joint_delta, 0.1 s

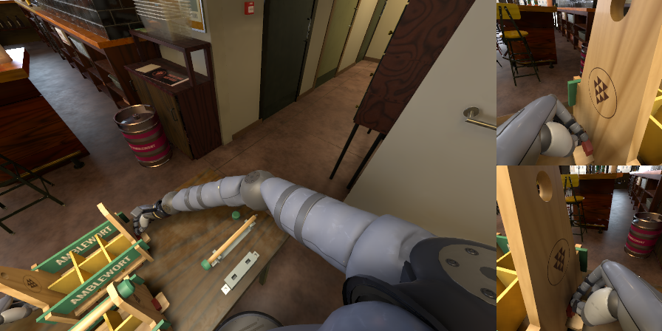R joints 65 -9 -111 44 109 -12 24, 549 234 74, -27 55 -79, 89 45 0, 0, tips 16 42 123, 17 54 124, 6 44 71, -10 40 63, -21 39 57. L joints 59 82 -117 85 62 20 71, 432 477 64, 24 -57 -79, -92 -40 0, 0, tips 7 -47 122, 18 -42 122, 6 -44 74, -10 -40 66, -21 -39 59. Torso joints 829. Base. Camera 123 -31 722, 65 -25 -71, -37 -93 0

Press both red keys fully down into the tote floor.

R471490533467505484449502t498491502i499504502m500500502r500500503l500500503 L500494498493497502507500t508505502i498492503m500500499r500500499l501500499
